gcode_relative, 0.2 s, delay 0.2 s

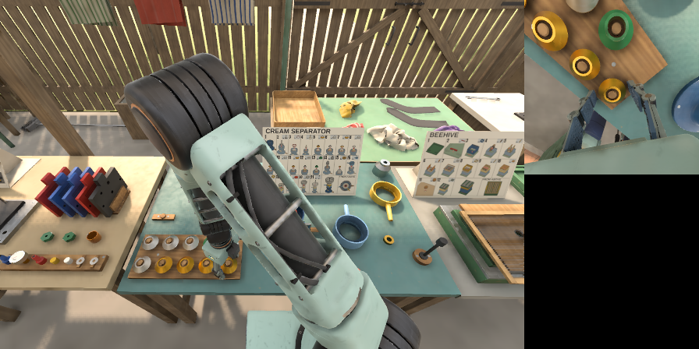R 281 250 29, 0 0 -100, 87 -49 0, 70. Base. Camera 0 135 766, 69 0 -73, 0 -100 0

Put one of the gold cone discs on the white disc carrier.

G91 G1 X0.0 Y0.0 Z0.0 A0.0 B0.0 C0.0 S52.2
